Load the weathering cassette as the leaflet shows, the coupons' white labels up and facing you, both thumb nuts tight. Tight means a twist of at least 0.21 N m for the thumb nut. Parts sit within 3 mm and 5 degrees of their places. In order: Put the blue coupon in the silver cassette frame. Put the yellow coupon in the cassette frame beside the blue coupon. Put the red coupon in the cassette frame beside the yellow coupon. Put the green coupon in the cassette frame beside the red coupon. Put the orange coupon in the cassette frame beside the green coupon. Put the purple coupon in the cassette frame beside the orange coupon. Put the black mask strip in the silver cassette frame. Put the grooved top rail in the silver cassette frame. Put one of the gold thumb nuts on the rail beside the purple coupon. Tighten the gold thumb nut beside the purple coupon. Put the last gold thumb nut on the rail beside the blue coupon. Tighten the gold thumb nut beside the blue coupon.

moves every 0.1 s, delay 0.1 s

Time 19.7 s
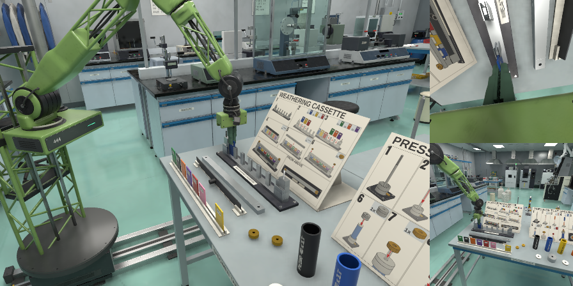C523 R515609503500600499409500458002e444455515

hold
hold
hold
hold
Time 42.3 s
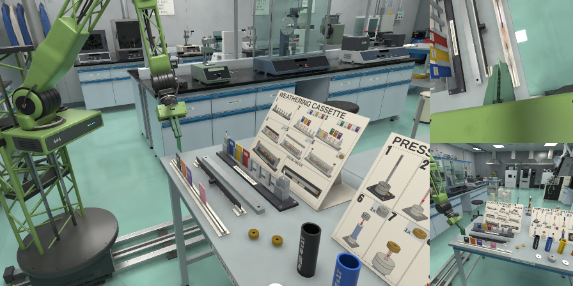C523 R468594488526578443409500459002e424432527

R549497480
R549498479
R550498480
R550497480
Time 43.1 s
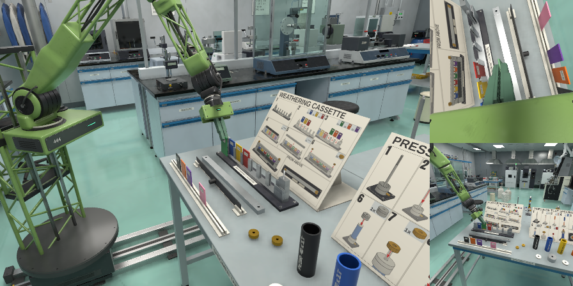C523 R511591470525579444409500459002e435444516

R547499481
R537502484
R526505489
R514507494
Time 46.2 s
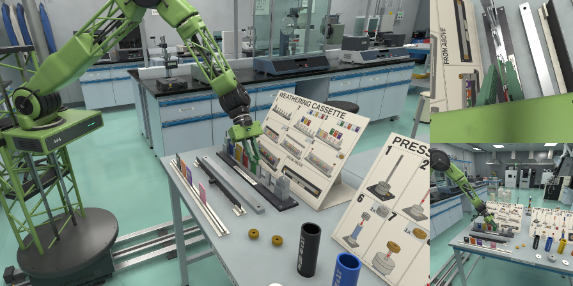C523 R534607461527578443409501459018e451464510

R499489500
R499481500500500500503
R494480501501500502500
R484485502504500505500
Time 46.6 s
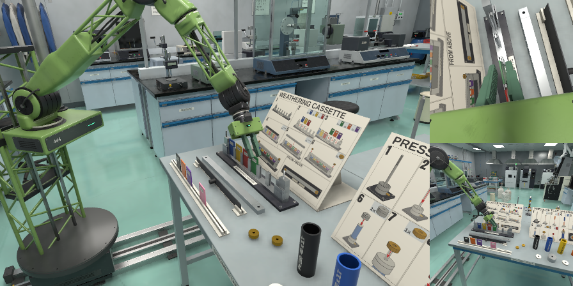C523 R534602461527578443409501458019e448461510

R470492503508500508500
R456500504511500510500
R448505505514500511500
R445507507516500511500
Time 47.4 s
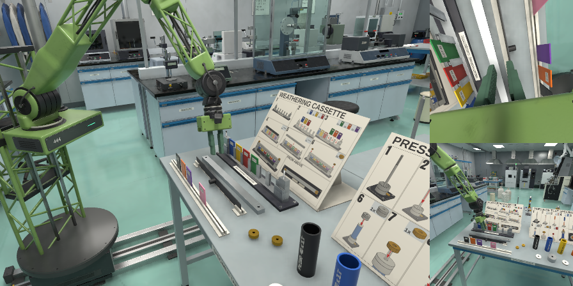C523 R497601465505596473410493457021e432445501

R449505506515502503500
R453504506513502502500
R464504505510501501500
R478502503506501500500
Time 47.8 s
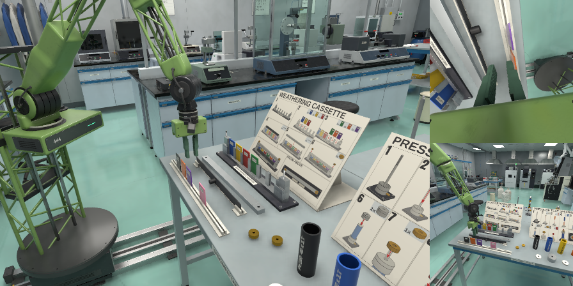C523 R475604468501600494409498458021e423439492

R490502501
hold
hold
R500500501
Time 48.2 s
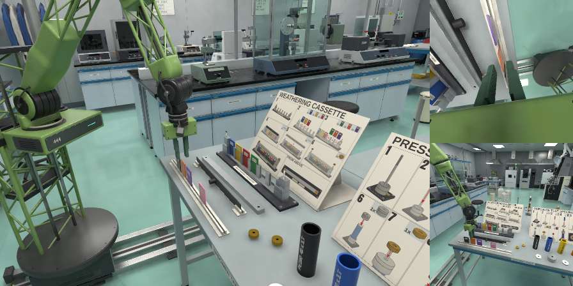C523 R469604468501600499409501458021e421438489

hold
hold
R500505500
R500510500501500500500
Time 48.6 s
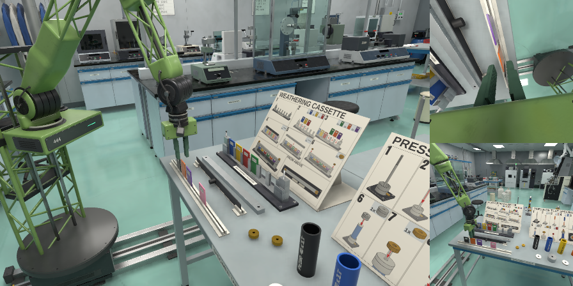C523 R469604469501600499409501458021e421438490

R500517499501500501500
R500520499
R500517500
R499509500
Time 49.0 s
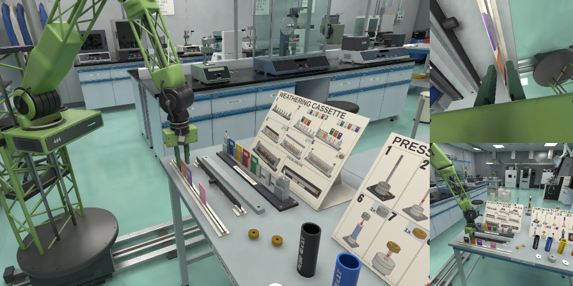C523 R469612468500600500409500458021e425443487

R500503500
hold
R500500500500500500479
hold
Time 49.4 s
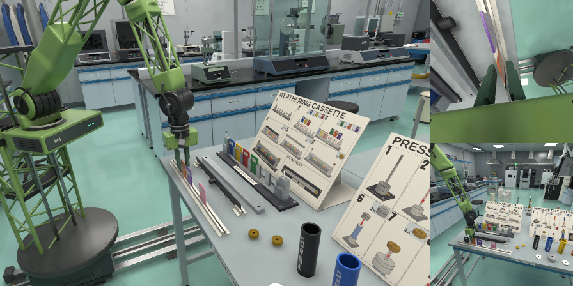C523 R469614468500600500409500458021e427444487

hold
hold
hold
hold
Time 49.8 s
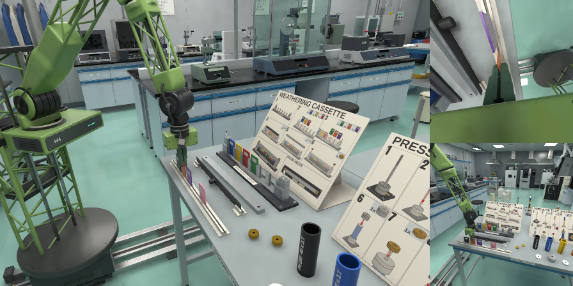C523 R469613468500600500409500458002e427444487

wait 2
R500496500
R500489500
R500476500500501500500
R502466500500503500500
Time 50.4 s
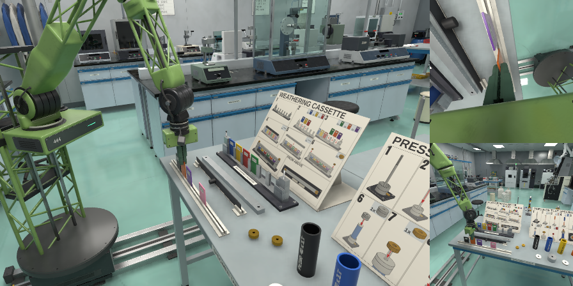C523 R469610468500600500409500459002e425443487

R507465498500510500500
R515471496500519501500
R523483495501528501500
R528492494500536500500
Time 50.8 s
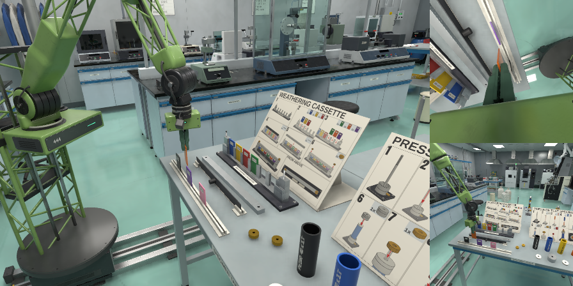C523 R474596467500600500402500479002e418435491

R530498492500539500500
R529498493500538500500
R529499493500538500500
R530499493500538500500
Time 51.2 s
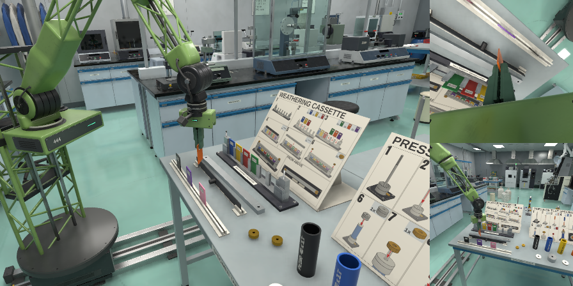C523 R487594464500600501407499537002e422438491

R530499492499538500500
R529499493499539500500
R529499493500539499500
R529498493500538499500
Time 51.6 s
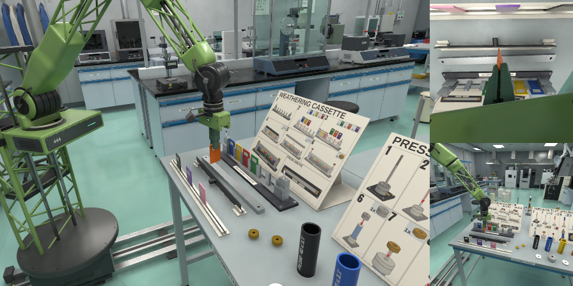C523 R500594461499600500444499583002e428444490

R529498493500538500500
R530499493500538500500
R530499493500539500500
R529499493500539500500
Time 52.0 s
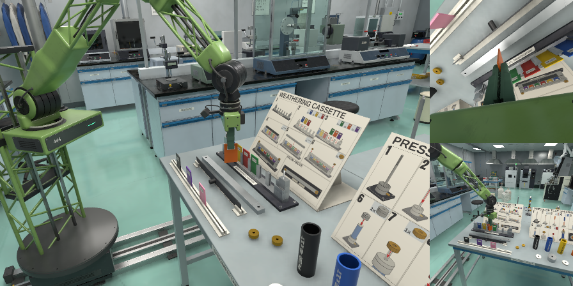C523 R513593458500600501499499600002e433450489

R529499493500538500500
R529499493499538500500
R530499493499539500500
R530499493500539499500
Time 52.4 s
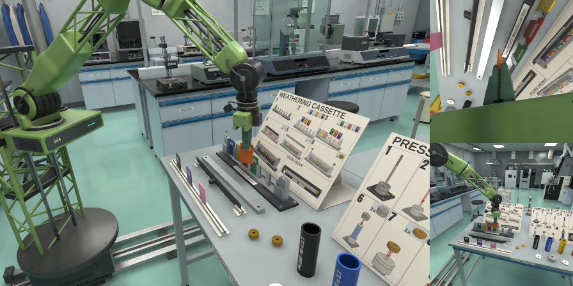C523 R526593455499600500556500583002e440458488

R528501493500536499500
R522503494500529500500
R515506496500521500500
R507507498500511499500
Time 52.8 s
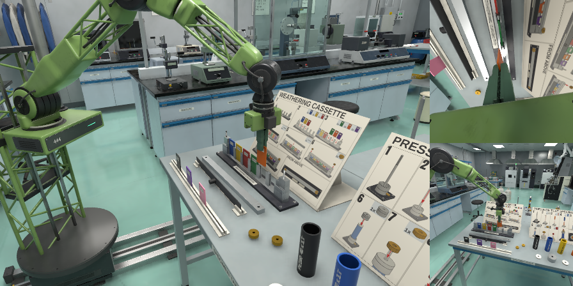C523 R537593453500600501589500546002e446467487

R502508500
R500505500
hold
hold
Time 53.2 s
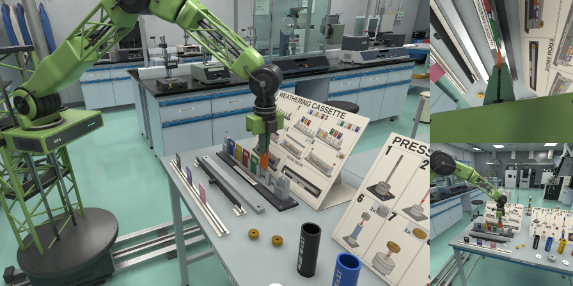C523 R538596453501600501591499541002e447470486

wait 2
R501501500499500500500
R501503500
R500505500
R500508500
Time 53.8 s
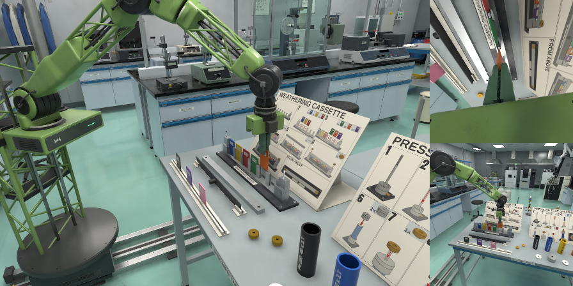C523 R539597453501600500591500541002e448470486

R500514500
R500520500
R500522500
R500520500
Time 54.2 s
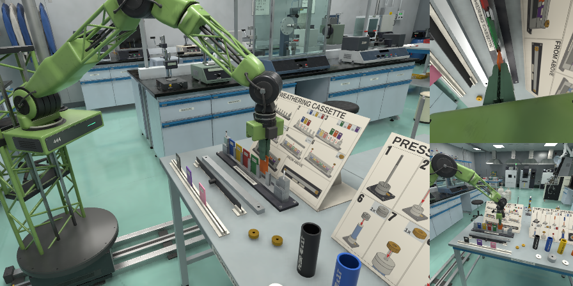C523 R538602452501600500591500541002e449473486

R500514501
R500508501500500500500
R500503500
hold
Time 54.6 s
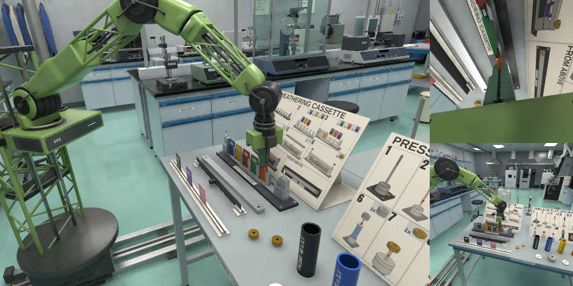C523 R538609453500600500591500541002e451477485

R500501500
hold
R500501500500500500512
hold
hold
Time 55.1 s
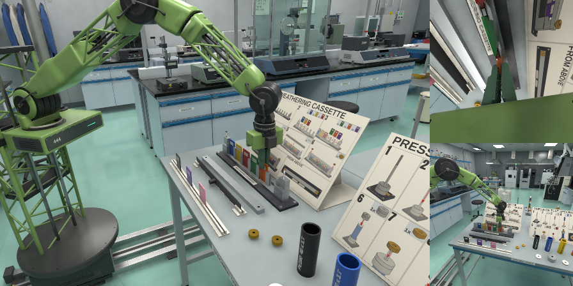C523 R538609453500600500591500541011e451477485

hold
R500499500
R500497500
R500493500
R500485500500500500503
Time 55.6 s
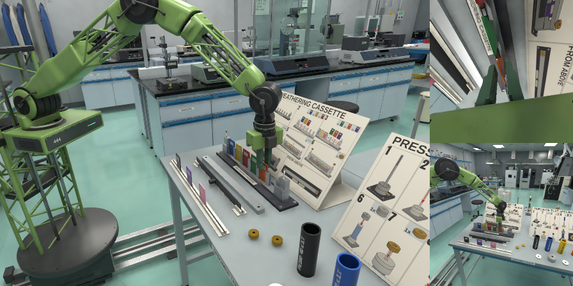C523 R538609453500600500591500541018e451476485

R499479500499498501500
R494480499497493502500
R488485499493487504500
R481493498489480507500
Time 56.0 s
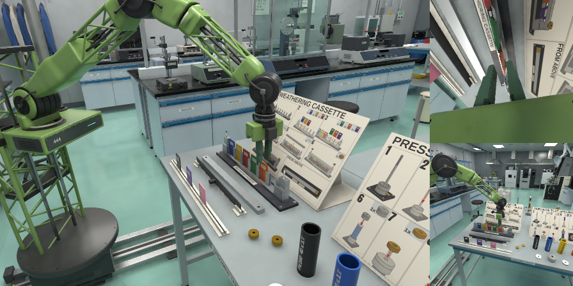C523 R537601452499600497589502546021e449472487

R477498497487473509500
R474501496487469511500
R473501497486468513500
R474501498487468514500
